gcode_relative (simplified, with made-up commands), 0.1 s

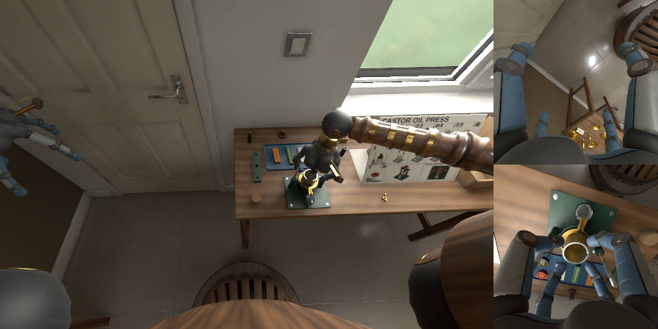R 515 -281 120, 1 0 -100, 51 86 0, 67, tips 0 -43 178, 43 0 179, 0 43 178, -43 0 179. L 500 609 315, 0 0 -100, 0 -100 0, 195, tips 0 110 179, 110 0 179, 0 -110 179, -110 0 179. Base. Camera 105 -3 855, 54 -3 -84, -5 -100 0

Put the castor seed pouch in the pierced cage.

T1 G91 G1 X-0.8 Y2.8 Z20.3 A0.0 B0.0 C0.0 S64.4
T1 M100 (thumb) 0.0 -1.9 0.5
T1 M100 (index) 3.2 0.0 1.3
T1 M100 (middle) 0.0 2.7 1.3
T1 M100 (ring) -3.7 0.0 1.3
